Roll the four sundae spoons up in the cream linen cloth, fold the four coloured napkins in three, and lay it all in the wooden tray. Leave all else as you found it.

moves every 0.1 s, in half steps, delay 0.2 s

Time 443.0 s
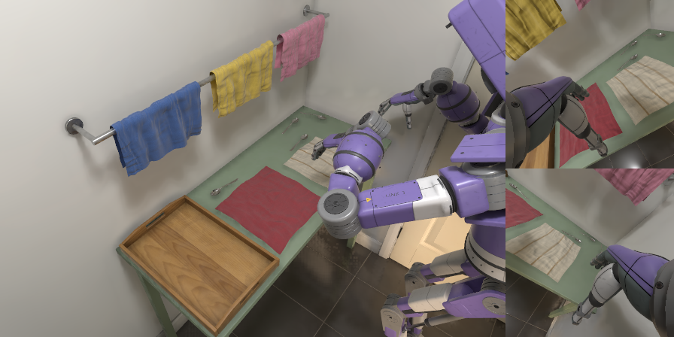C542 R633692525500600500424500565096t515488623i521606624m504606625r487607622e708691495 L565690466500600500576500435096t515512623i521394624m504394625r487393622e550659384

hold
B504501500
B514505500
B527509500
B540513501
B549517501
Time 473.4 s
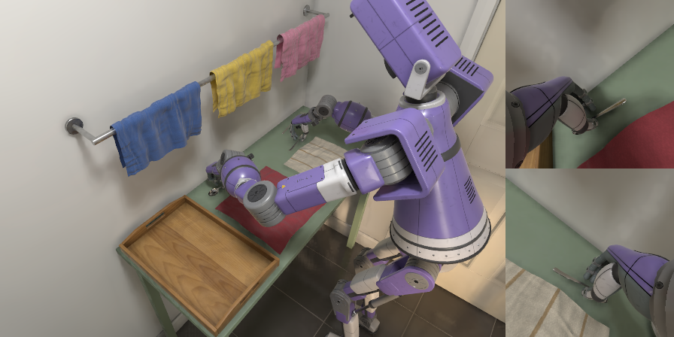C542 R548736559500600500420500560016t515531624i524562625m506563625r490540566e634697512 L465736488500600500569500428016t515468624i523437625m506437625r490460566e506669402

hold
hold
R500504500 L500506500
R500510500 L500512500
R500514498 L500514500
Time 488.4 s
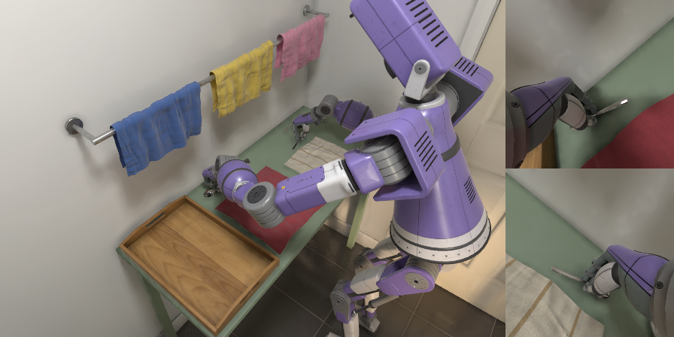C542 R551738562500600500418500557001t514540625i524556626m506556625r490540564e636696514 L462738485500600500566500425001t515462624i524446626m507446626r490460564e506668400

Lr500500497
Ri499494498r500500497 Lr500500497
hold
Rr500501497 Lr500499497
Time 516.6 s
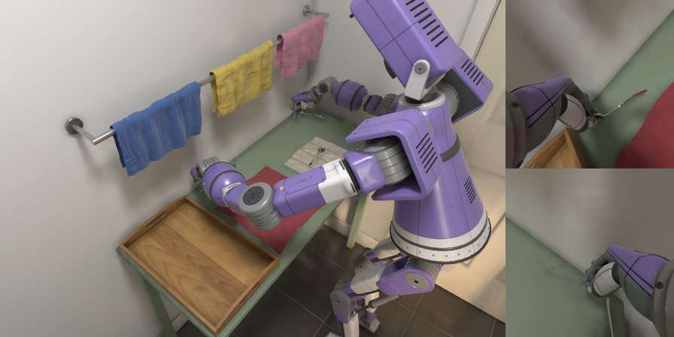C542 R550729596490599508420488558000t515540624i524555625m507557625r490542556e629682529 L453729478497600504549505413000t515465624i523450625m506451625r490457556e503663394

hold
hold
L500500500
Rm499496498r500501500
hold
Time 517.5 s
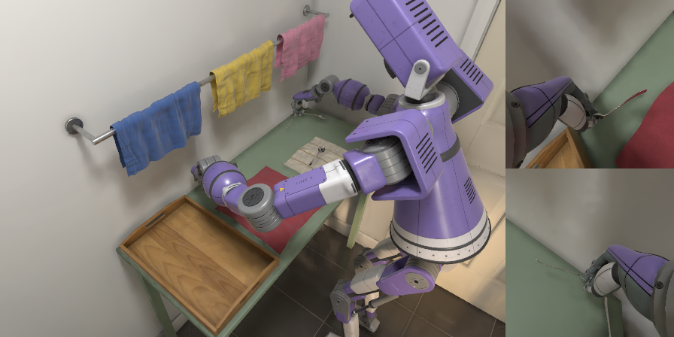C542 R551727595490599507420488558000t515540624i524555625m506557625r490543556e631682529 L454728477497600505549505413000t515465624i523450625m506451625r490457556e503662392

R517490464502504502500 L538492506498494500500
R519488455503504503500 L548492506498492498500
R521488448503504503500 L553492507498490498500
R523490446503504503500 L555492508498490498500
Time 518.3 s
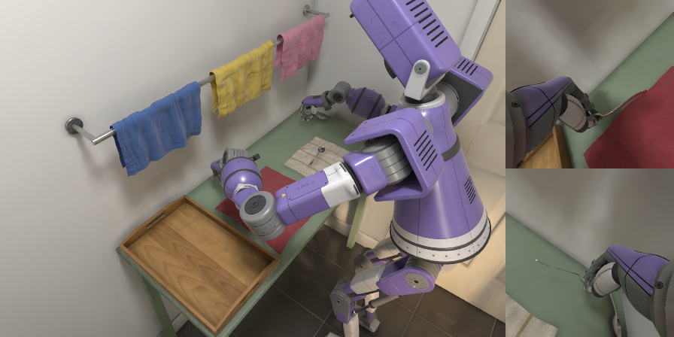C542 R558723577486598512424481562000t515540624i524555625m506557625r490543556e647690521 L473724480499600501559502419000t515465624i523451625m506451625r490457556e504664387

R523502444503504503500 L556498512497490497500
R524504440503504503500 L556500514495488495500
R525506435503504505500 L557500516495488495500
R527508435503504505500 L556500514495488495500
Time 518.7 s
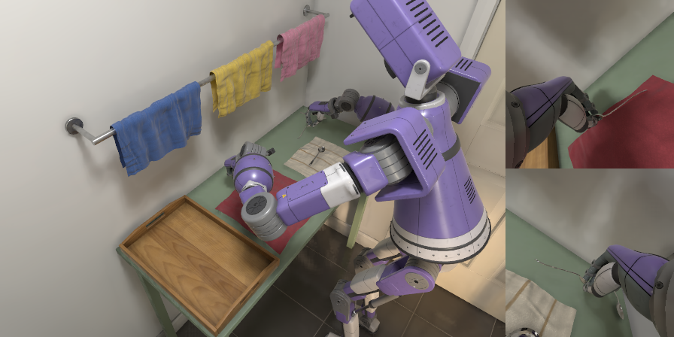C542 R563722565483597516427477564000t515540624i524555625m506557625r490543556e655694512 L486724483501600499565499424000t515465624i524451625m506451625r490457556e505666389

R527512435503504503500 L556500514494488493500
R525514437503506503500 L555500517495488495500
R523516444503506503500 L555500517495490495500
R522520450503504503500 L557502518495490495500
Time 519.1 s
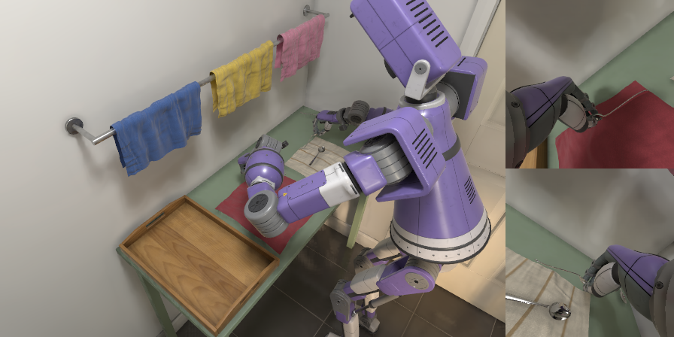C542 R569724550480596519430473566000t515540624i524555625m506557625r490543556e663698500 L498724486505600496572493431000t515465624i524451625m506451625r490457556e507670394

R517520464503504503500 L553500517497488495500e508512535
R513522475 L549500518497490495500
R507528484500502502500 L540500514495492497500
R505530493 L531500512498494498500
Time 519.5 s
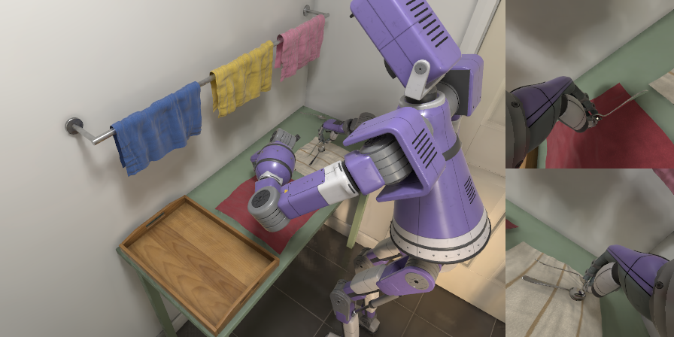C542 R573728541478595522433469568000t515540624i524555625m506557625r490543556e668700486 L510724489509599493577489437000t515465624i524451625m506451625r490457556e509674401

R503526497 L522500507498496498500
R502516500 L513500505498496498500
hold
hold
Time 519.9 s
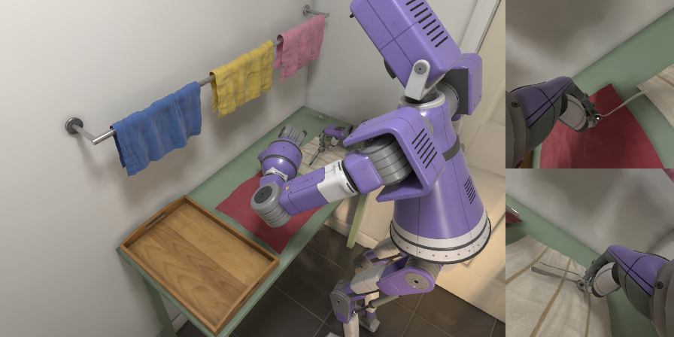C542 R574734539478595522434469568000t515540624i524555625m506557625r490543556e669700482 L516724491511599492579486441000t515465624i524451625m506451625r490457556e511676407

hold
Rt500503499i500498499m500498499
Rt499500500i500499500m500499500
Rt500499500i500501500m500501500
Rt500499500i500502500m500502500
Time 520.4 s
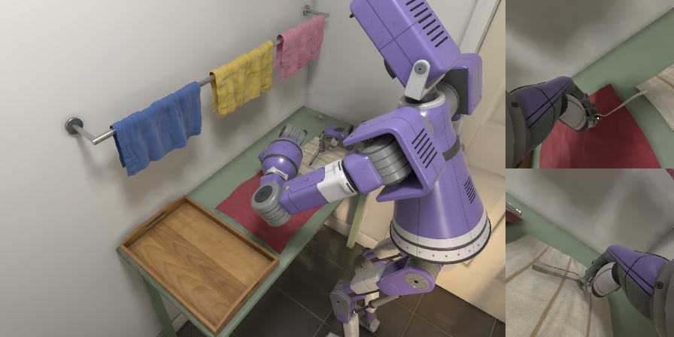C542 R574734539478595522434469568001t515540624i524555625m506557625r490543556e669700481 L516724492511599491580486442000t515465624i524451625m506451625r490457556e511676407

Rt501498500i500503500m500503500
Rt500497500i500503500m500503500
Rt500491500i500508500m500508500r500499504
Rt500486500i500513500m500513500r500499505
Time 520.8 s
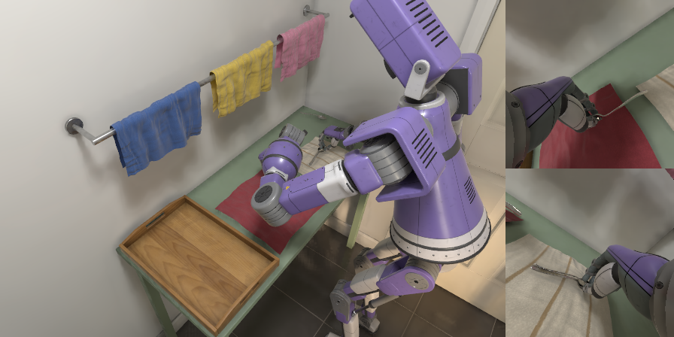C542 R574734539478595522434469568006t515538624i524557625m506559625r490543556e669700482 L516724492511599491580486442000t515465624i524451625m506451625r490457556e511676407

Rt500487500i500512500r500499505
Rm500506500r500499505
Rt500496500r500499505
Rr500499504
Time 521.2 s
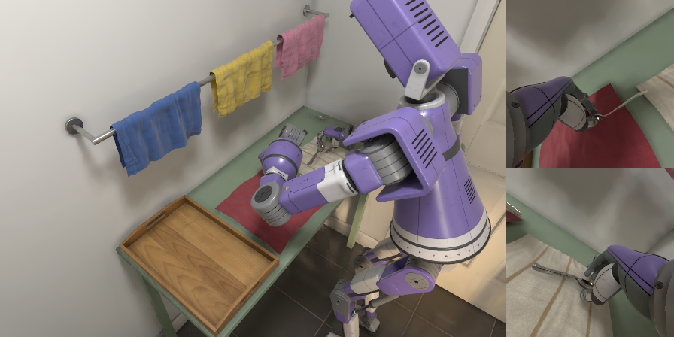C542 R574734539478595522434469568032t515524624i524570625m506572625r490542561e669700482 L516724492511599491580486442000t515465624i524451625m506451625r490457556e511676407

hold
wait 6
R500496500
R500490500
R500486500
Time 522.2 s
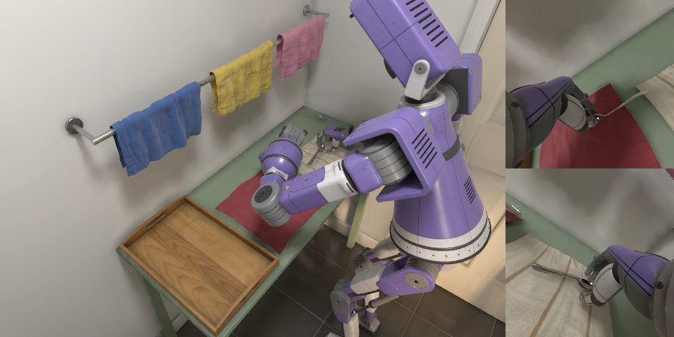C542 R574734539478595522434469568036t515521624i524572625m506573625r490540566e669700482 L516724492511599491580486442000t515465624i524451625m506451625r490457556e511676407

R498480502
R497472507
R497464515
R497460523
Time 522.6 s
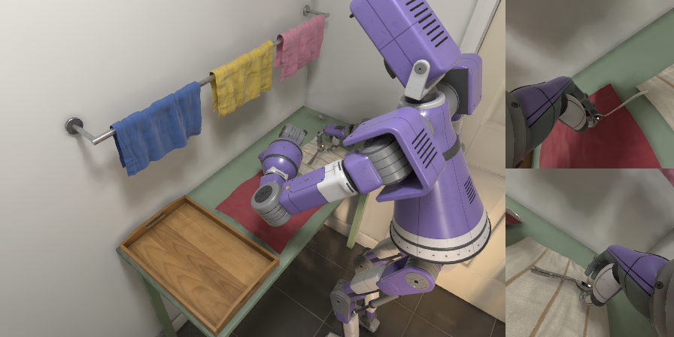C542 R574731540478595522434469568036t515521624i524572625m506573625r490540566e669700482 L516724492511599491580486442000t515465624i524451625m506451625r490457556e511676407

R496466521
R498484511
hold
hold
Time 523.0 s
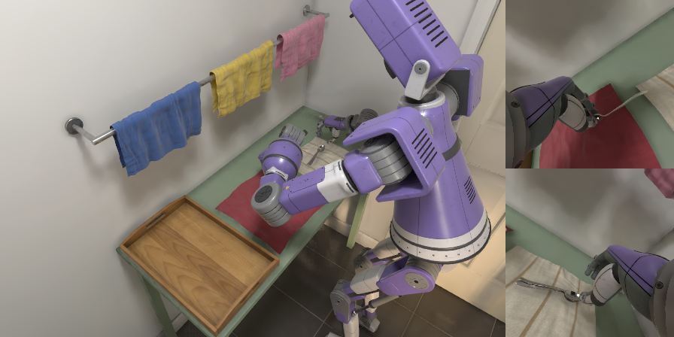C542 R573723544478595522434469568036t515521624i524572625m506573625r490540566e668699488 L516724492511599491580486442000t515465624i524451625m506451625r490457556e511676407

R501498504500502500500i500501500
R501498512500506500500
R503496522498512498500
R504496530496518499500
R505494540495524497500
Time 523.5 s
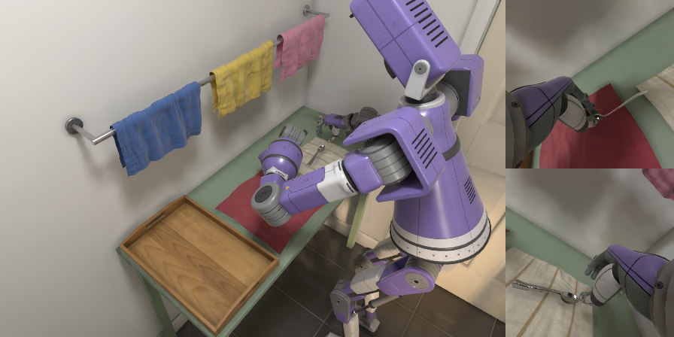C542 R573723545478595522435469569036t515521624i524573625m506573625r490540566e668699489 L516724492511599491580486442000t515465624i524451625m506451625r490457556e511676407

R506494548495530497500
R506494556495534497500
R506496558495534497500 Lt501493498i498505498
R505496560493536497500
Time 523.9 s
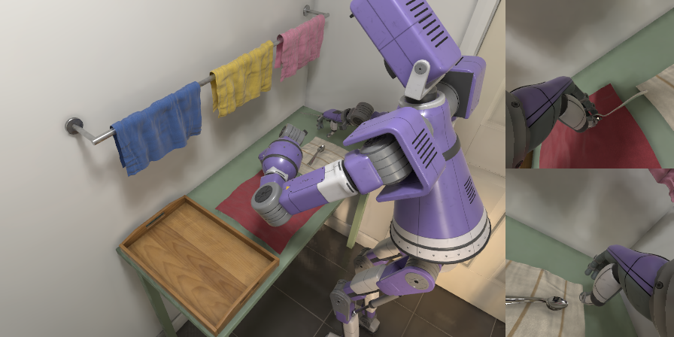C542 R575721553484596522448473581036t515521624i524573625m506573625r490540566e660702490 L516724492511599491580486442000t515465624i524451625m506451625r490457556e511676407

R506496558493536495500
R506498558495536495500
R505498558495536497500e443496531
R504500556493536497500
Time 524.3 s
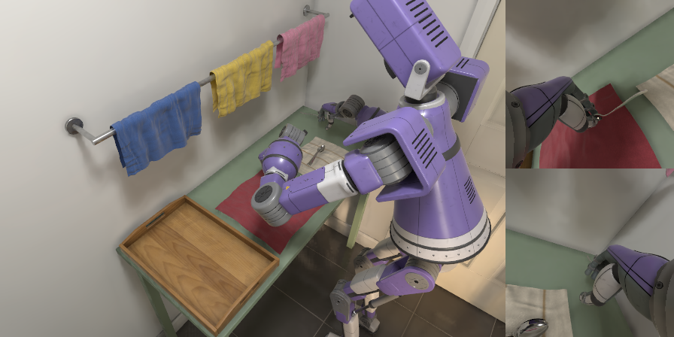C542 R577721566492598520470478593036t515521624i524573625m506573625r490540566e647704493 L516724492511599491580486442000t515465624i523451625m506451625r490457556e511676407

R505500558493536497500
R504502556494536499500 L500500500
R502504555494536501500
R502508555494536501500
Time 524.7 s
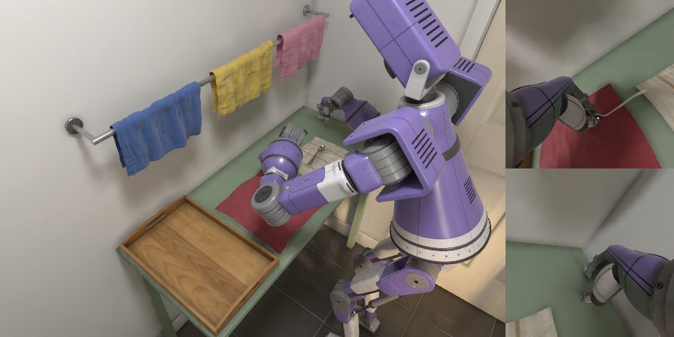C542 R578721579499599517496483599036t515521624i524573625m506573625r490540566e634703500 L516724492511599491580486442000t515465624i523451625m506451625r490457556e511676407

R502512555494536501500
R502516555494536501500
R503520553494534501500
R504524548494532501500
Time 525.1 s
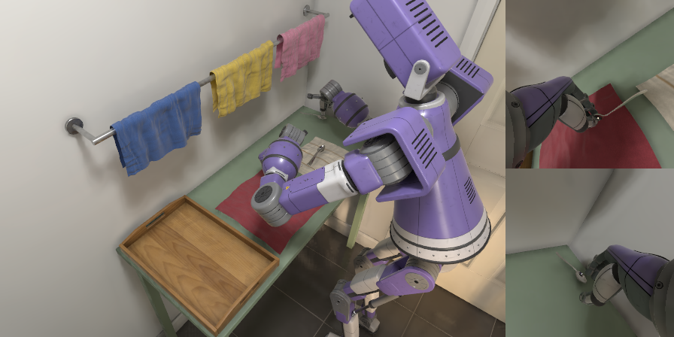C542 R579723591501599511524489596036t515521624i524573625m506573625r490540566e622698507 L516724491511599492580486442000t515465624i523451625m506451625r490457556e511676407

R505526542494530501500
R505528532496522501500
R503528524498514500500
R503526516
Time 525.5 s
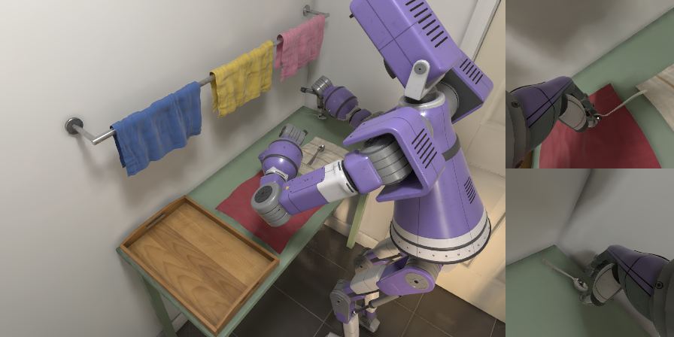C542 R580728601502600506547494588036t515521624i524573625m506573625r490540566e612690516 L516724492511599492580486442000t515465624i523451625m506451625r490457556e511676407

R502520508
R500512502
hold
hold
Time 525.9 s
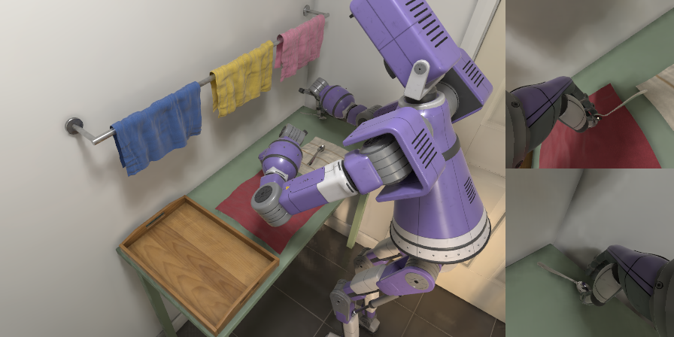C542 R580733605503600504552495585036t515521624i524573625m506573625r490540566e610686519 L516724492511599491580486441000t515465624i523451625m506451625r490457556e511676407

R500500500
hold
R502502500
R504506499
R504510501
R502512502
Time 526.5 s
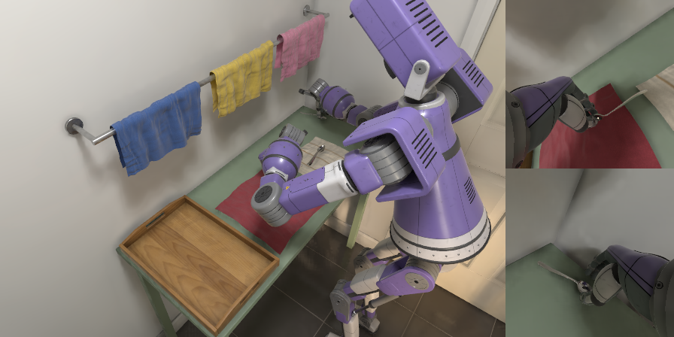C542 R581734605503600505552495585036t515521624i524573625m506573625r490540566e610687519 L516724492511599491580486442000t515465624i523451625m506451625r490457556e511676407

R502512500
R502512500
R500512500
R498508500
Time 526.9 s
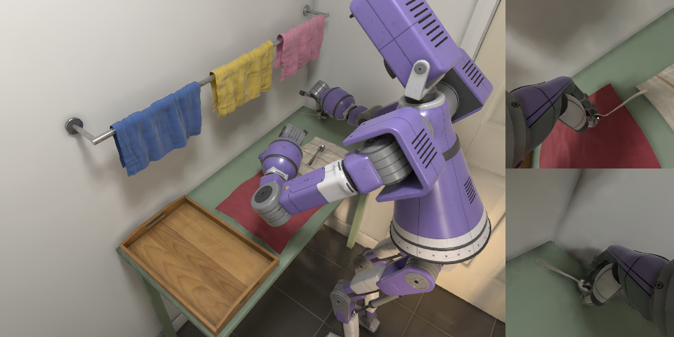C542 R581736605502600505552495585036t515521624i524573625m506573625r490540566e610687518 L516724492511599491580486442000t515465624i523451625m506451625r490457556e511676407

hold
hold
hold
Rt500505500i500495500m500496500
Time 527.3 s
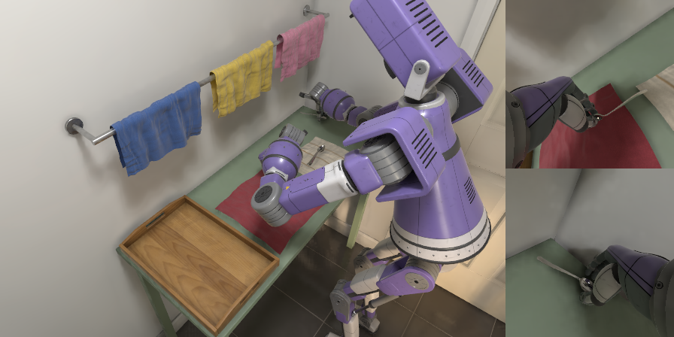C542 R581738605503600505552495585036t515521624i524573625m506573625r490540566e610687519 L516724492511599491580486442000t515465624i523451625m506451625r490457556e511676407

hold
Rt500505500i500495500m500496500
Rt500504500i500495500m500496500
Rt500504500i500495500m500496500
Rt500504500i500495500m500496500
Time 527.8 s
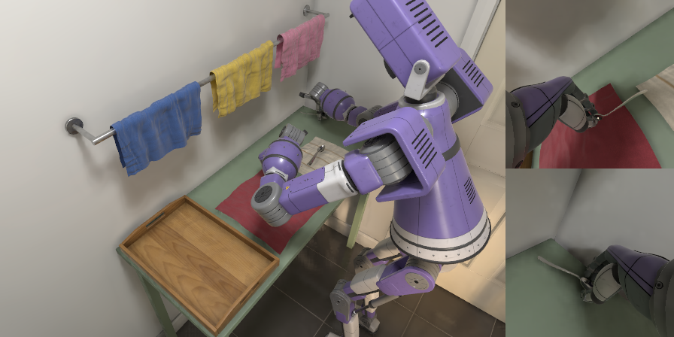C542 R581738605503600505552495585026t515527624i524567625m506568625r490540566e610687519 L516724492511599491580486442000t515465624i523451625m506451625r490457556e511676407

Rt500499500i499500500m500495500
Ri500502500m500496500
Rm500495500 Lt500494499
Rm500495500
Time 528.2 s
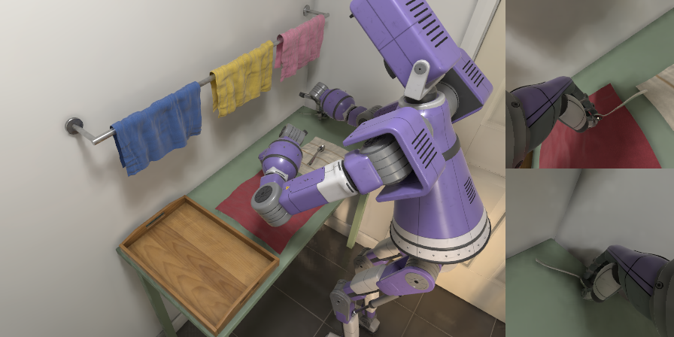C542 R581738605503600505552495585020t515529624i524564625m506563625r490540566e610687519 L516724492511599491580486441000t515465624i523451625m506451625r490457556e511676407

Rm500495500
Rt500502500i500499500m500499500
Rt500507498i499497499m500499498r500500499
Rt501510498i499495499m500497498r500500497
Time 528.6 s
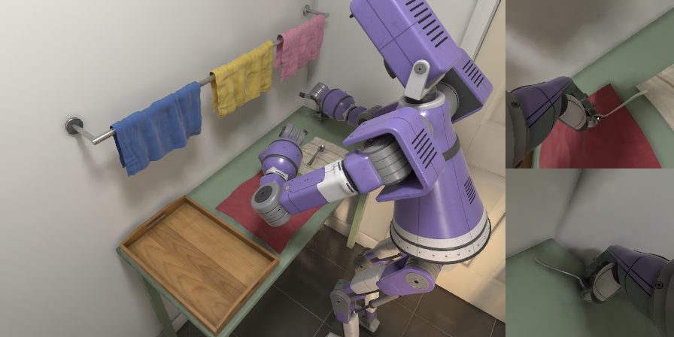C542 R581738605503600505552495585020t515527624i524566626m506558626r490540566e610687519 L516724492511599491580486442000t515466624i523451625m506451625r490457556e511676407

hold
Rt500505499r500500497 Lt500493498i499504499
Rt500503499i500498499m500498499r500500497
Rt500503500i500498500
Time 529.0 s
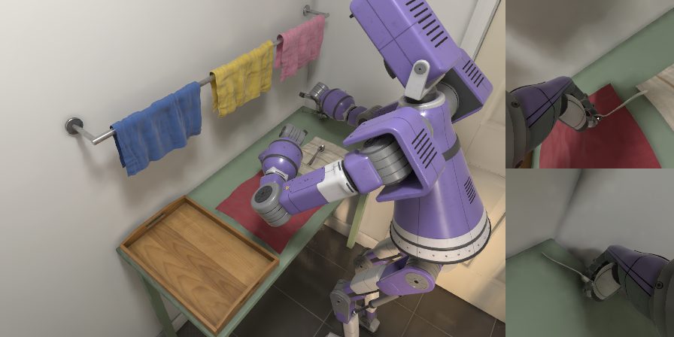C542 R581738605503600505552495585008t516535623i523561625m506556624r490540563e610687519 L516724492511599491580486442000t515466624i523451625m506451625r490457556e511676407

Rt500502500r500500497
Rm500498500
Rt500502500i500498500m500497500r500501497
hold
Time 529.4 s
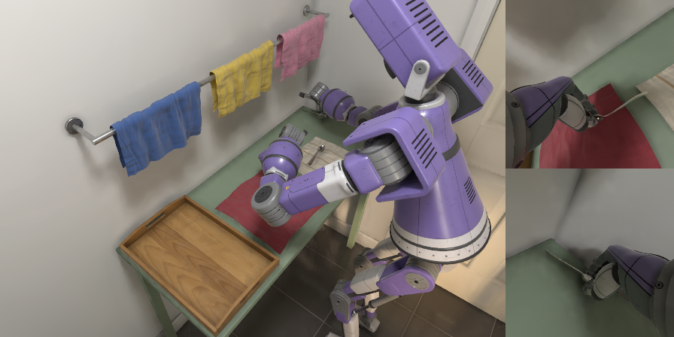C542 R581738605503600505552495585004t516538623i523559625m506555623r490541560e610687519 L516724491511599491580486442000t515465624i523451625m506451625r490457556e511676407

Rt500504499r500501498
Ri500498500m500497500r500501498
Rm500497499r500501499
Rt500504499i500497499r500501499
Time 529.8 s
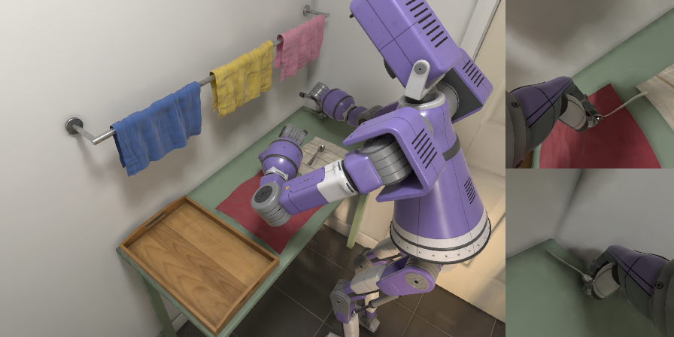C542 R581738605503600505552495585003t516538623i523558625m506554624r490542557e610687519 L516724491511599491580486441000t515465624i523451625m506451625r490457556e511676407

Rt500505499m499497499
hold
hold
R500498500
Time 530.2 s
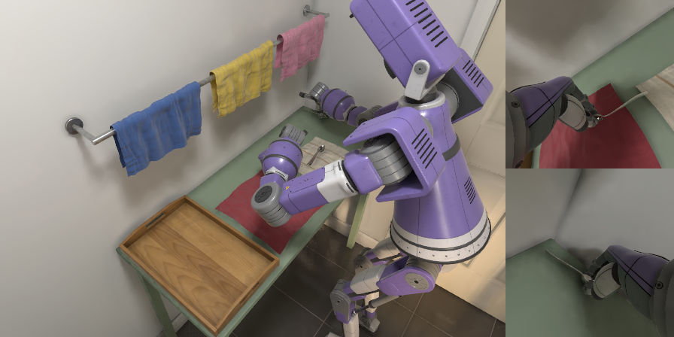C542 R581738605503600505552495585002t516538623i523558625m506553625r490543556e610687519 L516724491511599491580486442000t515465624i523451625m506451625r490457556e511676407

R500494500
R500486500m500496498
R500480498
R499478496
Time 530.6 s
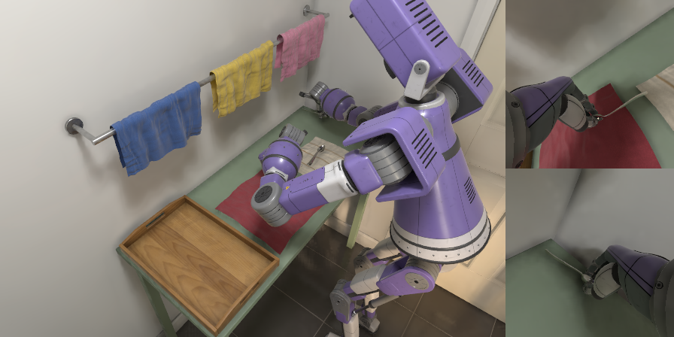C542 R581737605503600504552495585002t516538623i524558625m506553625r490543555e610687518 L516724492511599491580486442000t515465624i523451625m506451625r490457556e511676407

R499478496
R499478494
R498480492
R500482490
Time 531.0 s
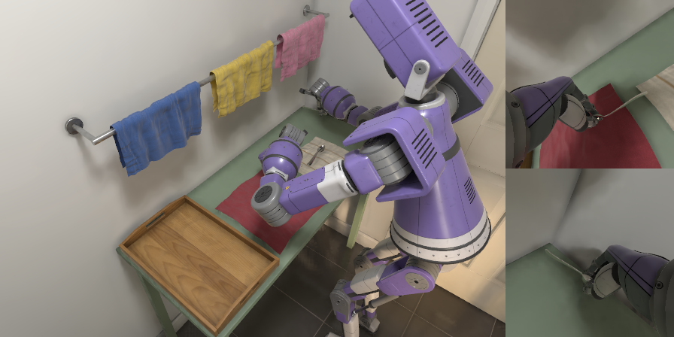C542 R581732604502600505552495585002t516538623i524557625m506553625r490543555e610687518 L516724492511599491580486442000t515465624i523451625m506451625r490457556e511676407

R499482488
R500486490
R501492494
R500496498
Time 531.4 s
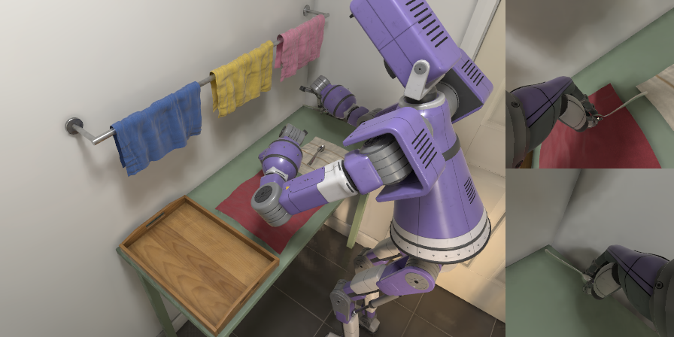C542 R581728602502600505552495585002t516538623i524557625m506553625r490543555e611689517 L516724492511599491580486442000t515465624i523451625m506451625r490457556e511676407

R500498500
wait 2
R500500498
R499498496502498500500
R500496492502492500500t501506498m500496498
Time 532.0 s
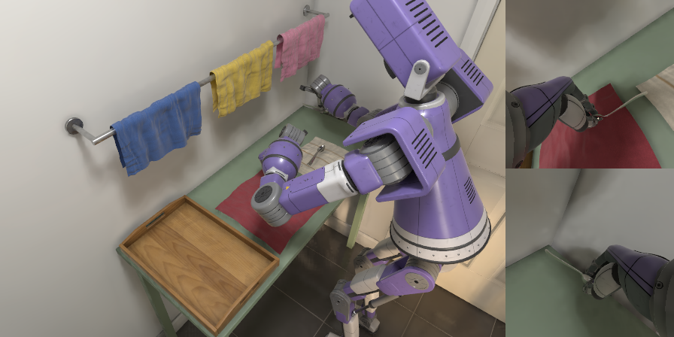C542 R581728601503600505552495585002t516538623i524557625m506553625r490543555e611689516 L516724492511599491580486442000t515465624i523451625m506451625r490457556e511676407

R499494486502488500500
R498490482502486500500
R497490478504482499500
R498490472504476499500
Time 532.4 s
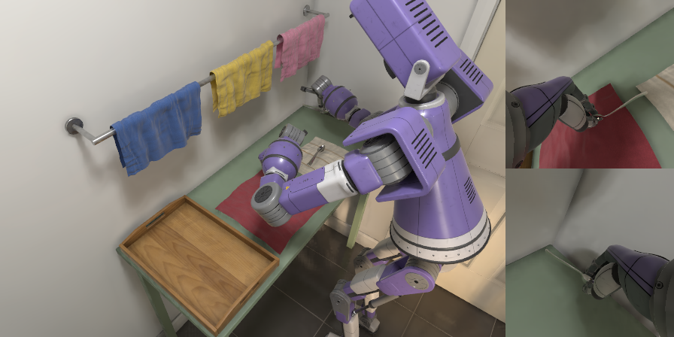C542 R581727599503600506548494588002t516538623i524558625m506553625r490543555e612691514 L516724492511599491580486441000t515465624i523451625m506451625r490457556e511676407

R497488466506474499500 Li499504498m500503499
R496486464506472499500e542524477
R496488464506470499500
R498490462506468499500
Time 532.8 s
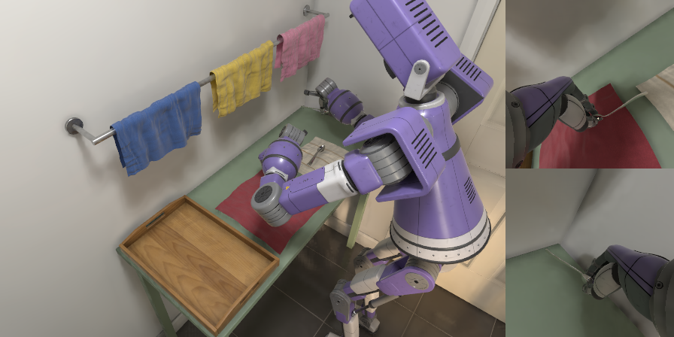C542 R580724594502599510533490594002t516538623i524558625m506553625r490543555e618696509 L516724492511599491580486441000t515465624i523451625m506451625r490457556e511676407

R495492460504468499500
R495492460504470499500
R495494460506470501500
R497496460506470501500
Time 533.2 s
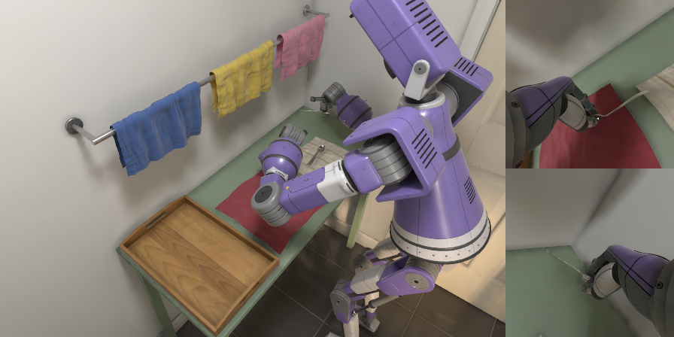C542 R579722585500599514510486598002t516538623i524558625m506553625r490543555e628701504 L516724492511599491580486441000t515465624i523451625m506451625r490457556e511676407

R497498458506468499500
R495498460506468499500
R495500460506470499500
R495500456506470499500
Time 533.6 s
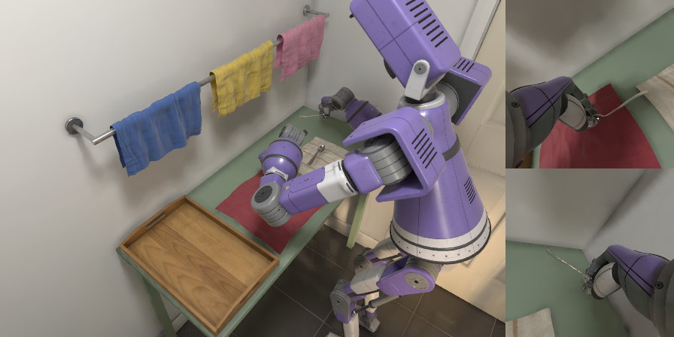C542 R578721576497598519487481597002t516538623i524558625m506553625r490543555e638703498 L516724492511599491580486441000t515465624i523451625m506451625r490457556e511676407

R494502452504470499500
R493504450504468499500
R491504451506468499500
R491506449506470501500e549490491
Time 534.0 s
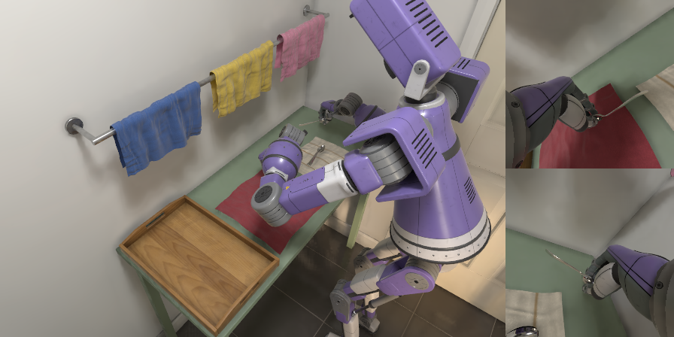C542 R576721567494597522465477591002t516538623i524558625m506553625r490543555e648704494 L516724492511599491580486441000t515465624i523451625m506451625r490457556e511676407

R491508449506470501500
R491510449506468499500
R493510450504468499500
R494512454504470499500
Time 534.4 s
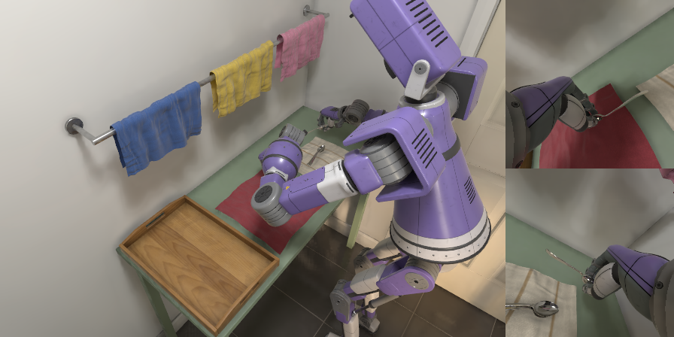C542 R574722556489596525444473579002t516538623i524558625m506553625r490543555e658702492 L516724492511599492580486442000t515465624i523451625m506451625r490457556e511676407

R497514458506470499500
R500516463506470499500m499495498
R502516471504472499500
R504516479504476499500
